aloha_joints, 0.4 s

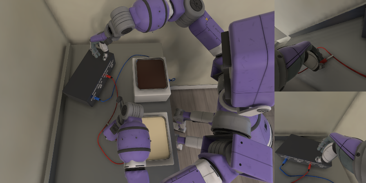R joints 147 22 -98 71 86 -71 68, 670 -44 198, 0 26 -97, 98 -20 -6, 24, tips 15 27 125, 23 66 125, 6 66 126, -10 40 66. L joints 131 49 -102 117 61 -103 127, 518 233 15, 4 -2 -100, -50 -86 0, 8, tips 15 -34 124, 23 -59 125, 6 -55 125, -10 -41 60. Torso joints 336. Base. Camera 397 280 749, 10 -36 -93, -94 -33 3
[2.285, 0.847, -1.782, 2.037, 1.070, -1.798, 2.211, 0.08, 0.015, -0.034, 0.124, 0.023, -0.059, 0.125, 0.006, -0.055, 0.125, -0.010, -0.041, 0.060, 2.559, 0.384, -1.713, 1.239, 1.508, -1.237, 1.192, 0.25, 0.015, 0.027, 0.125, 0.023, 0.066, 0.125, 0.006, 0.066, 0.126, -0.010, 0.040, 0.066, 0.336, 0.000, 0.000, 0.000]

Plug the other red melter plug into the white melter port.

[2.364, 0.722, -1.741, 1.920, 1.233, -1.816, 2.206, 0.00, 0.017, -0.055, 0.116, 0.022, -0.049, 0.122, 0.005, -0.046, 0.120, -0.010, -0.042, 0.057, 2.558, 0.385, -1.713, 1.238, 1.508, -1.236, 1.191, 0.26, 0.015, 0.027, 0.125, 0.023, 0.066, 0.125, 0.006, 0.067, 0.126, -0.010, 0.040, 0.066, 0.336, 0.000, 0.000, 0.000]
